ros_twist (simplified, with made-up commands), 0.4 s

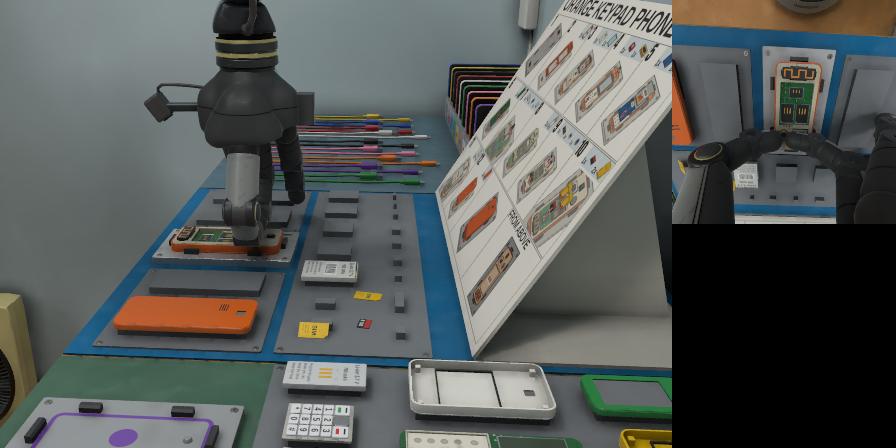R 731 -104 23, 0 0 -100, -1 100 0, 3, tips 0 -14 158, 30 118 163, 0 12 160, -30 118 162. Camera 866 -776 293, -7 93 -35, 100 7 0

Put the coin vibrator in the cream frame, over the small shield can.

twist: {linear: {x: 0.000, y: 0.000, z: 0.000}, angular: {x: 0.00, y: 0.00, z: 0.00}}
gripper: {position: 0.007}
thumb: {thumb_x: 0.000, thumb_y: -0.009, thumb_z: 0.000}
index: {index_x: 0.000, index_y: 0.000, index_z: 0.000}
middle: {middle_x: 0.000, middle_y: 0.009, middle_z: 0.002}
ring: {ring_x: 0.000, ring_y: 0.000, ring_z: 0.000}
